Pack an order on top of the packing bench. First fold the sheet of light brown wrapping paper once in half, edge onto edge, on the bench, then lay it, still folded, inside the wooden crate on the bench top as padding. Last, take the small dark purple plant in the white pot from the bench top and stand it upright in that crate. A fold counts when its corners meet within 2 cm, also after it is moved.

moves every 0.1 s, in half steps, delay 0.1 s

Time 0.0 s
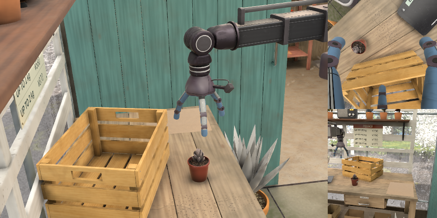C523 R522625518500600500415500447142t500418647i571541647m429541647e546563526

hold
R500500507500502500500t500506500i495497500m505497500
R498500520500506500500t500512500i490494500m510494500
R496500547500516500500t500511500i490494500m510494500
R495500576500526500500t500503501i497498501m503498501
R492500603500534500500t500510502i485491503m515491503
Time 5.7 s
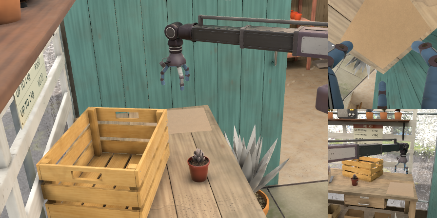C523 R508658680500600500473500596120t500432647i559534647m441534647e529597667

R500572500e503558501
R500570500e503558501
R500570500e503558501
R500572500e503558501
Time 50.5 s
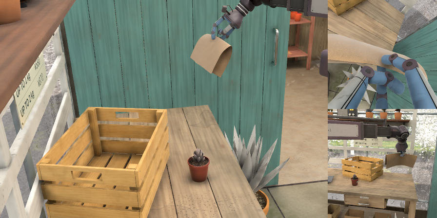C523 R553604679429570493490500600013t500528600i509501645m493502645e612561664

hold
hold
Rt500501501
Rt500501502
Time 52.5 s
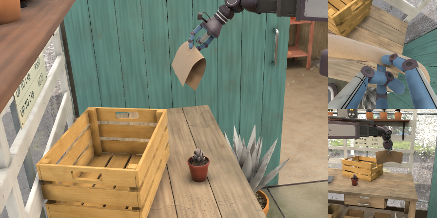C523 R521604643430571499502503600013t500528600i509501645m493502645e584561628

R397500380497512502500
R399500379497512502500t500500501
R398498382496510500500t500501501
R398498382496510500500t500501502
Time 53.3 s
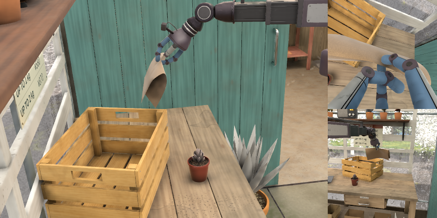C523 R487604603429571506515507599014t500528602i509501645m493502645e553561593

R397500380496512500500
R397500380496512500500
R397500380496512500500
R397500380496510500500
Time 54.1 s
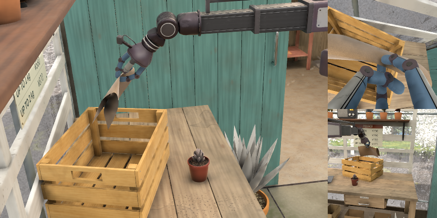C523 R451605561431571512528511595014t500528602i509501645m493502645e519561556

R429500417t500499498
R450500441498506501500
R473500467498502501500
hold
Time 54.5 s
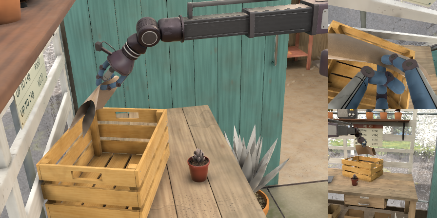C523 R441605550431571514532511594013t500528600i509501645m493502645e508561545

hold
Rt500501501
R500500500
Rt500501502
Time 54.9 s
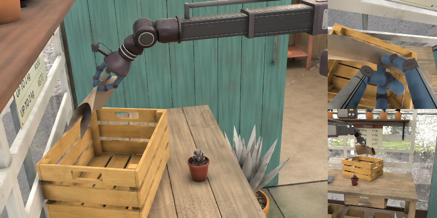C523 R441605549431571514531512594014t500528600i509501645m493502645e508561544

hold
hold
Rt500499498
hold
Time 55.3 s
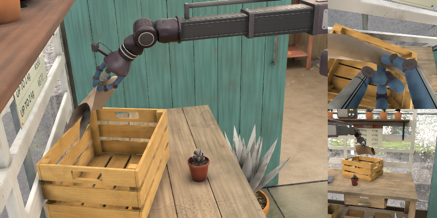C523 R441605549431571514531512594014t500529602i509501645m493502645e508561544

hold
hold
hold
Rt500500501
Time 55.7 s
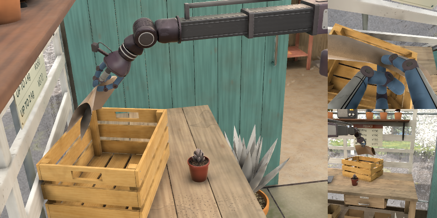C523 R441605549431571514531512594013t500528600i509501645m493502645e508561544

hold
Rt500501502
hold
hold
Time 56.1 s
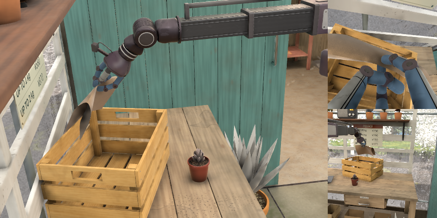C523 R441605549431571514531512594014t500528602i509501645m493502645e508561544

Rt500500498
hold
Rt500499498
R500502500
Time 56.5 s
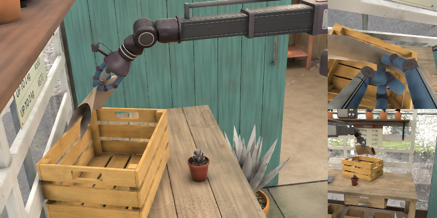C523 R441605549431571514531512594014t500528600i509501645m493502645e508561544

R500510500e500510500
R500520500t500500501e500520500
R500532500e500532500
R500544500t500501502e500544500
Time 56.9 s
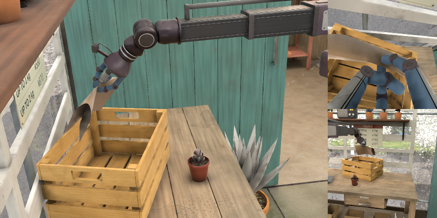C523 R441606549431571514531512594014t500528600i509501645m493502645e508564544

R500556500t500501502e497552499
R500568500t500500501e496558500
R500570500t500499498e494558501
R501570502e494558501
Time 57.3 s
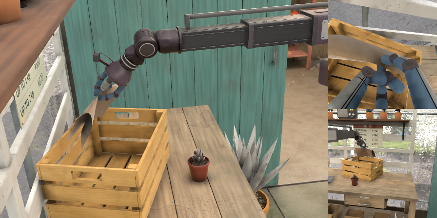C523 R441617549432572514532512594014t500528601i509501645m493502645e507573544

R501568502e496558500
R501566502e498558501
R500564500e499558498
R500564500t500500501e499558498
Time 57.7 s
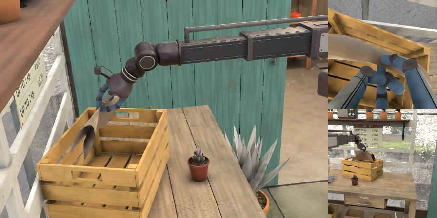C523 R441626549432572514532512594013t500527600i509501645m493502645e507583545

R500568500t500501501e497558499
R500568500t500501502e497558499
R500568500e497558499
R500566500e500558500
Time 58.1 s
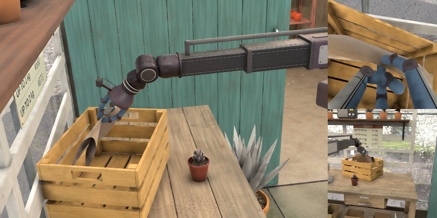C523 R441636549432572514532512594014t500528602i509501645m493502645e507593544

R500564500t500499498e500558500
R500566500e500558500
R500564500e500558500
R502566499e500558500
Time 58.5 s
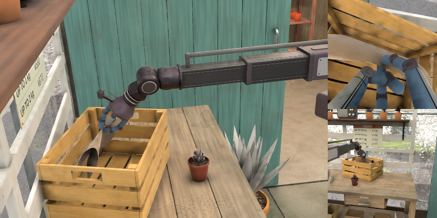C523 R441647549432572514532512594013t500528600i509501645m493502645e507603544

R502564499e500558500
R500566500t500500501e500558500
R500564500t500501501e498558501
R500562500t500501502e500558500
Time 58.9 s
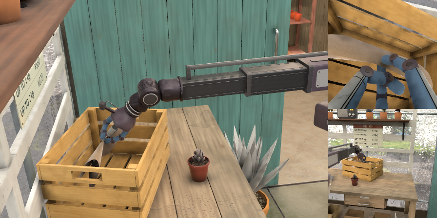C523 R441656549432572514532512594013t500528600i509501645m493502645e507613544

R501556502e504558500
R500546500e506552499
R500532500t500499498e504538500
R500518500e502520499
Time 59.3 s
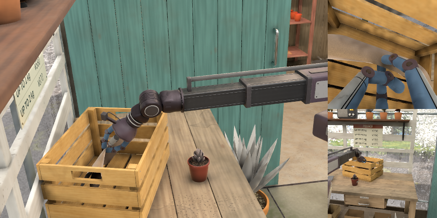C523 R441665549431571514531512594014t500528602i509501645m493502645e508622544

hold
hold
hold
hold
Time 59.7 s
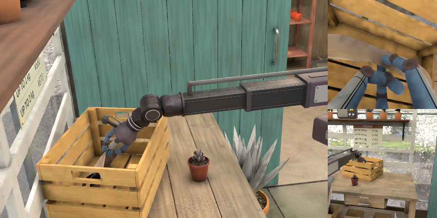C523 R441666549431571514531512594013t500527600i509501645m493502645e508623544

Rt500501501
Rt500501502
R506504499500500496500t500501502
R516512495498502492500t500500501
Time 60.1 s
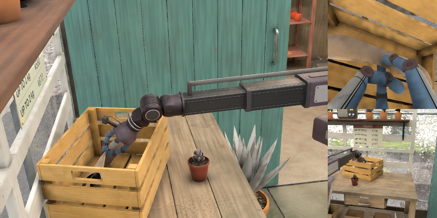C523 R441666549431571514531512594014t500528602i509501645m493502645e508623544

R524524493496502481500t500499498
R530538491494502471500
R531546493492500463500
R533548492491500459500
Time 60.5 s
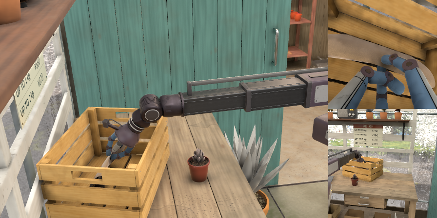C523 R445672548441580513534510594013t500527600i509501645m493502645e506623544

R534544494491500459500
R535540493490500457500
R535536493491500459500t500501501
R534530494491500459500t500501502
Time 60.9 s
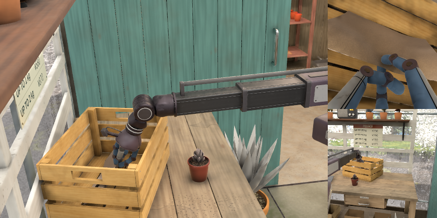C523 R452679546462592508536507593014t500528600i509501645m493502645e500623545

R529524494493500465500t500501502
R523516495494500471500t500500501
R515508498496500481500t500499498
hold
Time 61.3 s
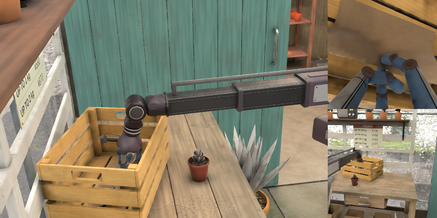C523 R457683545479598504537504593014t500528601i509501645m493502645e494623546

hold
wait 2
Rt500500501
R500506500t500501501e500508500
R500520500t500501502e500520500
